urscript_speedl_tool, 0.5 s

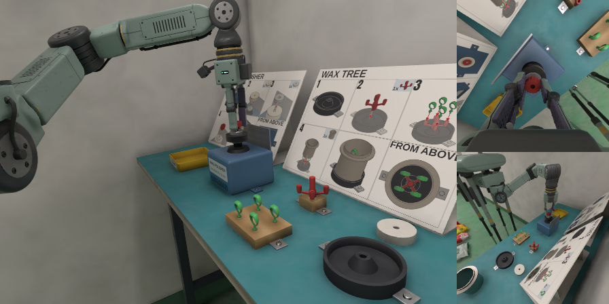R 5 137 717, 0 100 0, -34 0 -94, 27. Camera 305, -3 29 96, 100 10 0

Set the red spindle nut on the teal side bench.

speedl(in_tool([0.000, 0.000, 0.000, 0.00, 0.00, 0.12]), a=5)
rq_move(165)
